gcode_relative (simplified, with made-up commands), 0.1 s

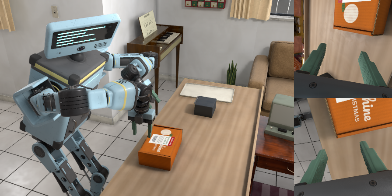R 473 -142 180, 0 0 -100, 100 0 0, 60. L 444 119 189, 70 -16 -70, -69 12 -71, 59. Base. Camera 858 -1157 935, -29 83 -47, 95 32 -2

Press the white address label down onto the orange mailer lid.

T1 G91 G1 X-0.6 Y-2.6 Z1.8
